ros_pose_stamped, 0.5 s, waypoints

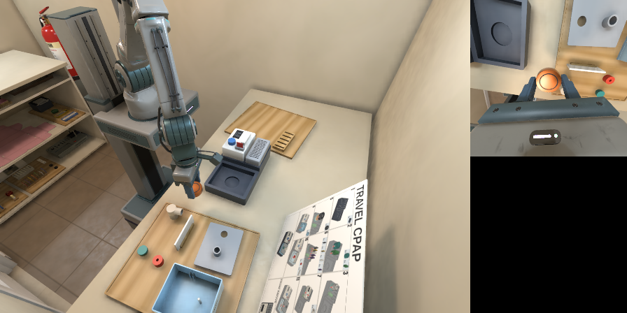R 438 -246 118, 0 0 -100, 28 -96 0, 51. Base. Camera 749 -572 679, -32 63 -71, 90 43 -2
pose: {position: {x: 0.4384, y: -0.2463, z: 0.1175}, orientation: {x: -0.990, y: -0.142, z: -0.002, w: 0.002}}
gripper: {position: 0.0507}
base: {forward: 0.0000, left: 0.0000, turn_left: 0.000}

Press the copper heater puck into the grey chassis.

pose: {position: {x: 0.4941, y: -0.1189, z: 0.1208}, orientation: {x: -1.000, y: -0.015, z: -0.001, w: 0.001}}
gripper: {position: 0.0472}
